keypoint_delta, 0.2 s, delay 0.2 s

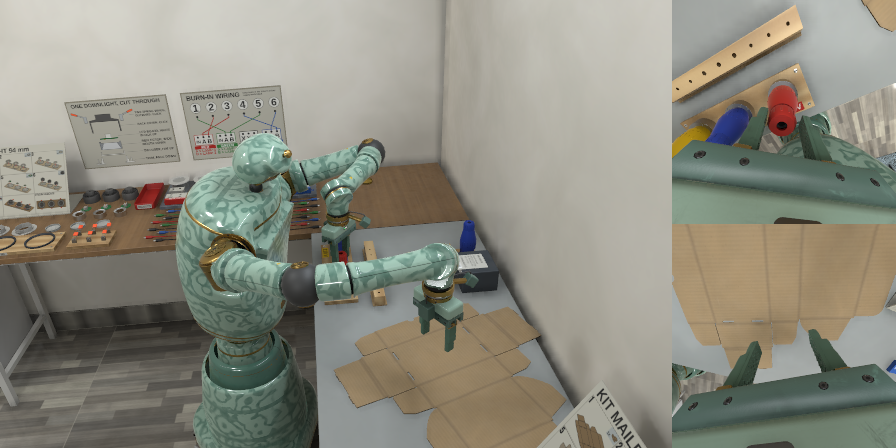R 177 864 970, 1 100 0, 58 0 -81, 66. L -43 905 1393, 0 100 0, -58 0 -81, 44. Base. Camera 1045, -3 49 87, 100 6 0

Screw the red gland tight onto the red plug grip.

R500500500 L501499500554501492444500511 B500500500
